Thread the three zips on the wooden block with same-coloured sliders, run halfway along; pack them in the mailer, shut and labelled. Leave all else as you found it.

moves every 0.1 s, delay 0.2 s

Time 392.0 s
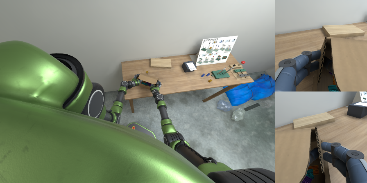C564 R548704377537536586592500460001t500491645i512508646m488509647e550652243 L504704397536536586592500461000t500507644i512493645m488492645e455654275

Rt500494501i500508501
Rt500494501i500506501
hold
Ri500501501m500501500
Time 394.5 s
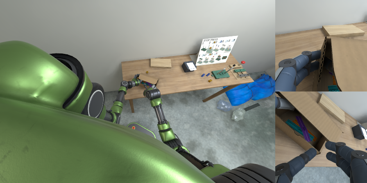C564 R529686356532561573573436522016t500483645i512516647m488516647e547653237 L504704397536536586592500461000t500507644i512493645m488492645e455654275

R503491534479479487500
R503499530481481490500
R503505524484482492500
R502506517487485494500
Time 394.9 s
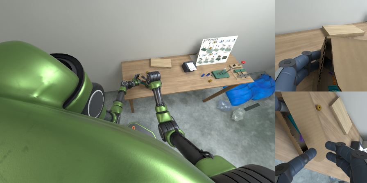C564 R530679368527574562549434557016t500483645i512516647m488516647e542645261 L504704397536536586592500461000t500507644i512493645m488492645e455654275

R502504509492491497500
R501501503496496499500
hold
hold
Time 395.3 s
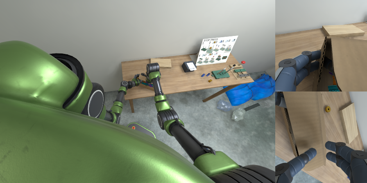C564 R530681375522581554532442575016t500483645i512516647m488516647e541637274 L504704396536536586592500461000t500507644i512493645m488492645e455654275

hold
R501505500
R501510500
R501513500
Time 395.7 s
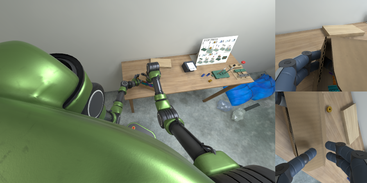C564 R530681375522582553532443576016t500483645i512516647m488516647e541636275 L504704396536536586592500461000t500507644i512493645m488492645e455654275

R501511500
R501507500
hold
Rt500499501
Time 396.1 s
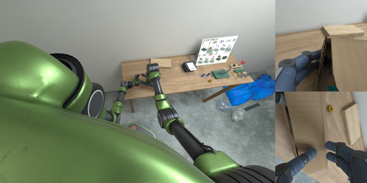C564 R530685375522582553532443576016t500483645i512516647m488516647e541636275 L504704396536536586592500461000t500507644i512493645m488492645e455654275

hold
Rt500498501
hold
Lt500490495i500508497m500509496
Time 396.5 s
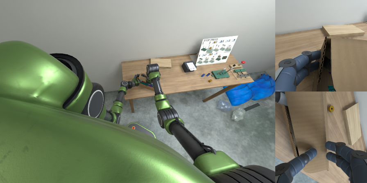C564 R531685375522582553532443576016t500484645i512516647m488516647e541636275 L504704397536536586592500461000t500507644i512493645m488492645e455654275

Lt500501500i500501500m500501500
Rt500497501 Lt500502500i500499500m500498500
Lt500502500i500497500m500497500
Lt500503500i500496500m500496500
Lt500509500i500491500m500492500
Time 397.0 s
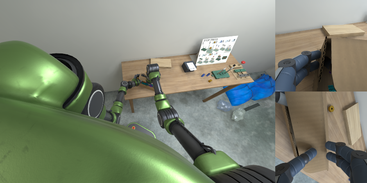C564 R531685376522582553532443576016t500483645i512516647m488516647e541636275 L504704396536536586592500461001t500509645i512492646m488491646e455654275

L500499499t500520501i500483501m500484501
Lt500531500i500476501m500477501
Lt500540498i500472501m500472501
Lt500544494i500470500m500470500
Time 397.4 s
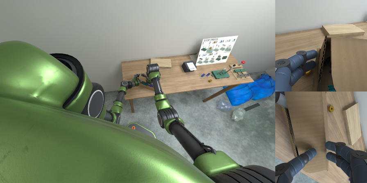C564 R531685375522582553532443576017t500483645i512516647m488516647e541636275 L504704396536536586592500461024t500522645i512481646m488480646e455654275

Lt500544491i500471500m500471500
Lt500533491
Lt500520494m500489499
Rt500497501 Lt500506499
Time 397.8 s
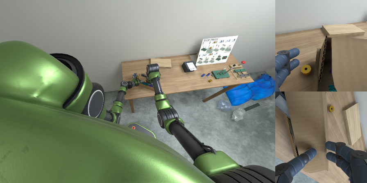C564 R531685375522582553532443576017t500483645i512516647m488516647e541636275 L504704396536536586592500461108t500572640i512447647m488447648e455654275

L500499498t500500502
L500499496t500493504
L497498491t500489506
L494496484t500487505
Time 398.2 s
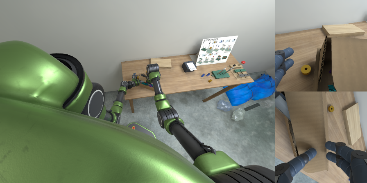C564 R531685375522582553532443576017t500482646i512516647m488516647e541636275 L504704396536536586592500461125t500582638i512440647m488440647e455654275

L489494477t500486505
L483491473t500488503
L475488476
L466487485
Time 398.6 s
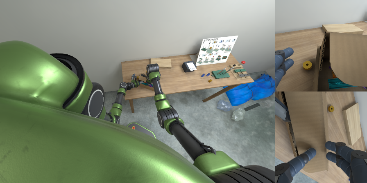C564 R531686375522582553532443576017t500482646i512516647m488516647e541636274 L501703391537536586592500461110t500567644i512440647m488440647e454654270

L461486497
Rt500499500 L459486509
L467487513
L480492510
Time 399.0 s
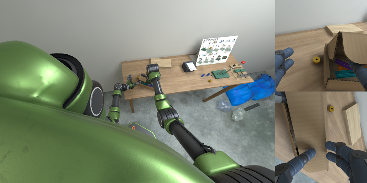C564 R531686376522582553532443576018t500481646i512516647m488516647e541636275 L490699387537536586592500461104t500562645i512440647m488440647e455654263

hold
Rt500501500
hold
hold
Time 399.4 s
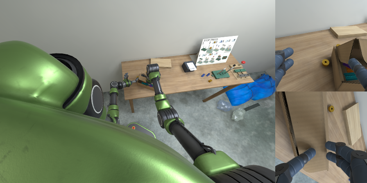C564 R531686375522582553532443576018t500481646i512516647m488516647e541636274 L483696390537536586592500461104t500561645i512440647m488440647e456654266

L493496517496503499500
L487493537492506498500
L487493555487507499500
L496497560483506502500
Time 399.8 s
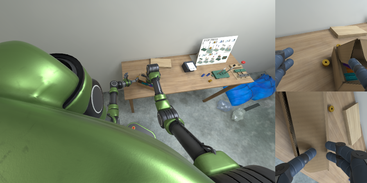C564 R531686376522582553532443576017t500482646i512516647m488516647e541636275 L482696393538538584591499459104t500561645i512440647m488440647e455654268

L514499556480505506500
L531499548479504509500
L548499534479504511500
L557500522480503512500
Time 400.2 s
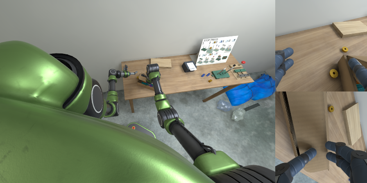C564 R531686375522582553532443576016t500483645i512516647m488516647e541636274 L483696412543554573588492454104t500561645i512440647m488440647e453652291

Rt500499500 L562503511481502512500
L563507504483502512500
L564511498483501512500
L563514495484501512500
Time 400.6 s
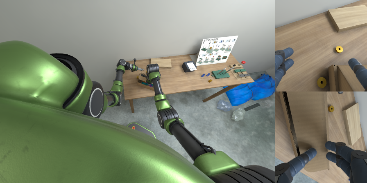C564 R531686375522582553532443576017t500483645i512516647m488516647e541636274 L501697419536574556588493453104t500561645i512440647m488440647e457647309

L560517492484501512500
L554519490484501512500
L542519490486501512500
L529517492489501510500
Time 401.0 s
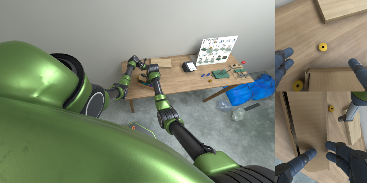C564 R530686375522582553532443576017t500483645i512516647m488516647e541636274 L521703418525588540588497452104t500561645i512440647m488440647e467641320

L515518493490501508500
L506519494490500505500
L500517492491500504500
L497513491493500503500
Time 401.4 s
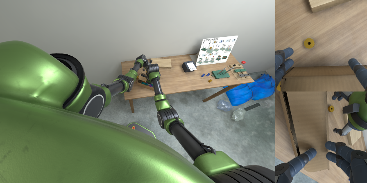C564 R530686375522582553532443576017t500482645i512516647m488516647e540636274 L530710415515595527588500452104t500561645i512440647m488440647e476632330

L496507490
Rt500499501 L496503490
L498500492
hold
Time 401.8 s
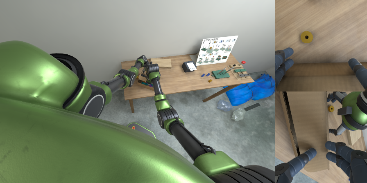C564 R530686375522582553532443576017t500483645i512516647m488516647e540636274 L529715413512597520588499452104t500561645i512440647m488440647e479625336

L500498497
hold
Rt500498500
hold
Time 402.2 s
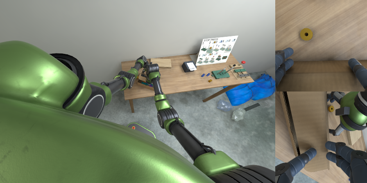C564 R530686375522582553532443576017t500483646i512516647m488516647e540636274 L529715412512597520588499452104t500561646i512440647m488440647e478627334

hold
hold
L500498497
Rt500499500
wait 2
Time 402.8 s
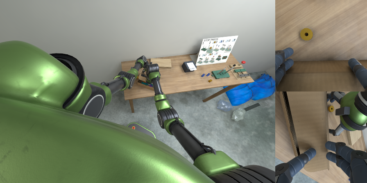C564 R530686375522582553532443576017t500482645i512516647m488516647e540636274 L529715412512597520588499452104t500561646i512440647m488440647e478628334

Rt500500501
R500500499t500498501i500502500m500502500
R501504500
R502508502t500497500
R503510504499500500500
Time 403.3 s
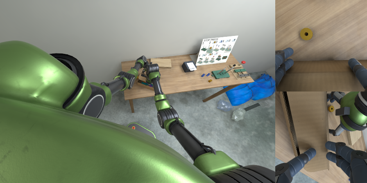C564 R530686375522582553532443576018t500482646i512516647m488517647e540636274 L529715412512597520588499452104t500561646i512440647m488440647e478628334

R503509505498500501500
R504506507
R505505509498500501500i500501500
R505504510498500501500i500501500 L500499498
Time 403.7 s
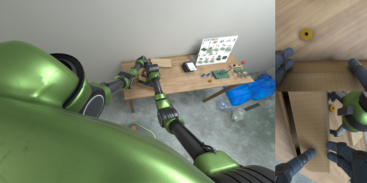C564 R531688376522582552532443576020t500481645i512518647m488518647e540635276 L529715412512597520588499452104t500561646i512440647m488440647e478628334

R505502510498500501500
R504500507498500501500t500501500
hold
Rt500502500
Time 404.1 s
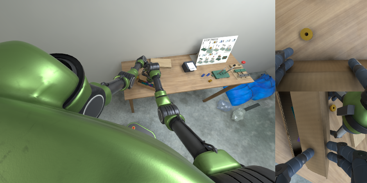C564 R532690379521584549533446578023t500478646i512519646m488518647e541632280 L529715412512597520588499452104t500561646i512440647m488440647e478628334

hold
R501500500501500500500t500503500
hold
R500503497502500500500 Lm500501500
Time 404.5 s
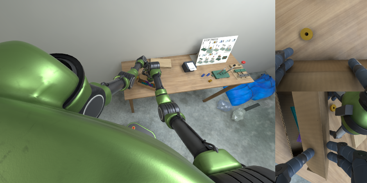C564 R532690380520585548533448579023t500479646i512519647m488518647e541631282 L529715412512597520588499452104t500561646i512440647m488440647e478628334

R498508493503500499500
R497513489505500498500
R496517487507500497500
R496519487509500496500i500499500
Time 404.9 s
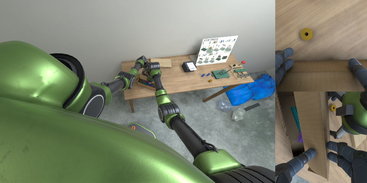C564 R532691380520585549533447578020t500481645i512519647m488519647e541632280 L529715412512597520588499452104t500561646i512440647m488440646e478628334

R496520488510500496500
R496521489511500496500
R497521490512500496500
R497520492511500496500t500499500m500499500
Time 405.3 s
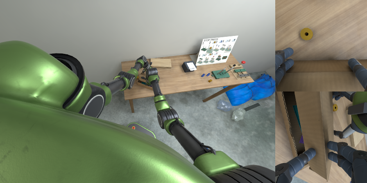C564 R531696376524579556531439573021t500481645i512519647m488519647e540637273 L529715412512597520588499452103t500561646i512440647m488440646e478628334

R498516494509500496500
R499513495506500497500i500498500 Lt500501500
R500509497 Lm500500501
R500507498t500501500
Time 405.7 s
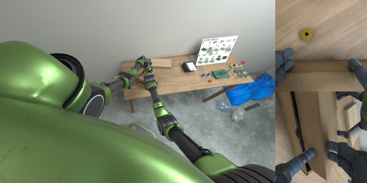C564 R530702374527571565528429565022t500480646i512519647m488519647e540642265 L529715412512597520588499452103t500561646i512440647m488440646e478628334

Rm500498500 Lt500501499
R501501500501500500500t500502500
R501500500
Rt500503500
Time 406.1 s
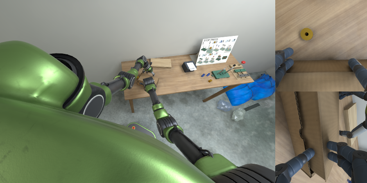C564 R529705373528569567526427563023t500479646i512519647m488519647e540643263 L529715412512597520588499452104t500561646i512440647m488440647e478628334

Lt500501500m500500499
R501500500499500501500t500499500i500503500m500503500
R500500498493500503500t500495499i500507500m500507499 Lm500501499
R499501496487500506500t500494499i500508500m500508499
R499502495482500508500t500493499
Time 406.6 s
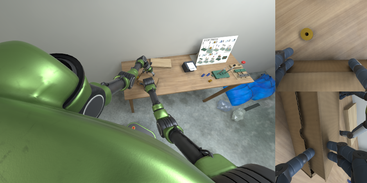C564 R529705373528569567527427563023t500479646i512519647m488519647e540643263 L529715412511597520588499452104t500561645i512440647m488440647e478628334

R499504495481500508500t500496500i500503500m500503500
R499505495483500507500t500499501m500500501 Lm500499500
R499508496486500506500t500501501i500499500
R499510496490500504500i500498499
